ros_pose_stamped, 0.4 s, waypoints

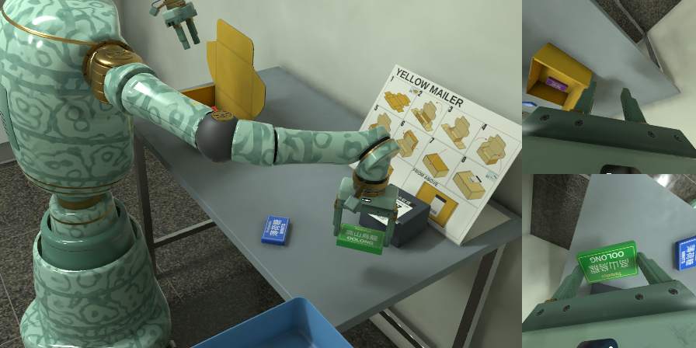R 459 -664 107, 1 -1 -100, -70 71 -1, 93. L 468 314 173, 23 -36 -90, 84 54 0, 45. Base. Camera -160 -1354 864, 39 73 -56, 89 -46 3
right_pose: {position: {x: 0.4590, y: -0.6635, z: 0.1070}, orientation: {x: -0.381, y: 0.924, z: -0.005, w: 0.002}}
right_gripper: {position: 0.0935}
left_pose: {position: {x: 0.4682, y: 0.3143, z: 0.1725}, orientation: {x: 0.467, y: 0.857, z: -0.105, w: 0.191}}
left_gripper: {position: 0.0448}
base: {forward: 0.0000, left: 0.0000, turn_left: 0.000}

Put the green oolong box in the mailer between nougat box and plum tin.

right_pose: {position: {x: 0.4589, y: -0.6638, z: 0.1335}, orientation: {x: -0.381, y: 0.925, z: -0.003, w: 0.001}}
right_gripper: {position: 0.0919}
left_pose: {position: {x: 0.4687, y: 0.3142, z: 0.1722}, orientation: {x: 0.467, y: 0.857, z: -0.105, w: 0.191}}
